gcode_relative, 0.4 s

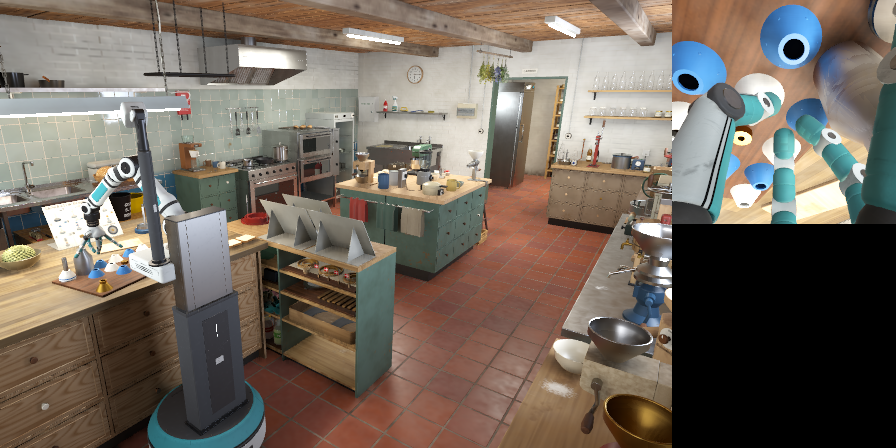R 623 167 150, 10 -2 -100, 97 -20 10, 19, tips 0 -18 147, 107 -35 135, 11 14 147, -10 14 147, -112 -36 130. Base. Camera -1758 1084 975, 59 -75 -30, -78 -62 0

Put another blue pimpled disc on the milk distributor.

G91 G1 X-43.7 Y-73.6 Z-31.5 A1.2 B4.2 C1.5 S19.9
